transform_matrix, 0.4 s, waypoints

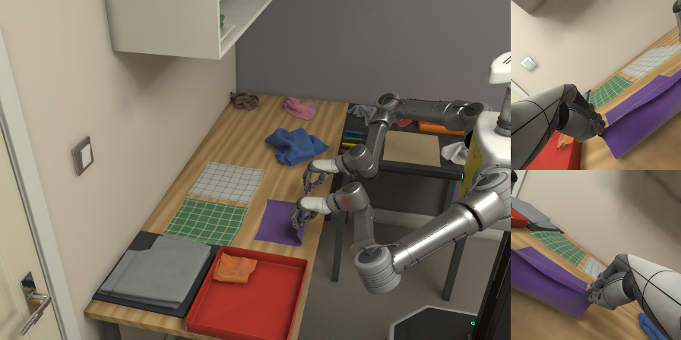R 650 -130 95, 36 1 -93, 93 0 36, 0, tips 18 47 135, 25 58 137, 6 53 136, -11 51 131. L 647 100 95, 36 1 -93, -93 -1 -36, 0, tips 18 -45 134, 25 -53 135, 7 -53 136, -11 -51 132. Base. Camera 438 1518 1195, 21 -82 -53, -97 -25 0
right matrix: -0.005 0.932 0.363 0.650 1.000 0.004 0.006 -0.130 0.004 0.363 -0.932 0.095; gripper: 0.000; thumb: 0.018 0.047 0.135; index: 0.025 0.058 0.137; middle: 0.006 0.053 0.136; ring: -0.011 0.051 0.131
left matrix: 0.009 -0.934 0.358 0.647 -1.000 -0.007 0.008 0.100 -0.005 -0.358 -0.934 0.095; gripper: 0.000; thumb: 0.018 -0.045 0.134; index: 0.025 -0.053 0.135; middle: 0.007 -0.053 0.136; ring: -0.011 -0.051 0.132
base: 0.000 0.000 0.000

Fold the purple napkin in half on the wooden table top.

right matrix: -0.005 0.982 0.186 0.674 1.000 0.005 0.001 -0.130 0.000 0.186 -0.982 0.103; thumb: 0.022 0.077 0.120; index: 0.021 0.036 0.127; middle: 0.006 0.043 0.131; ring: -0.011 0.052 0.131
left matrix: 0.009 -0.982 0.187 0.671 -1.000 -0.008 0.005 0.100 -0.004 -0.187 -0.982 0.104; thumb: 0.021 -0.073 0.122; index: 0.020 -0.036 0.127; middle: 0.006 -0.043 0.131; ring: -0.011 -0.052 0.132
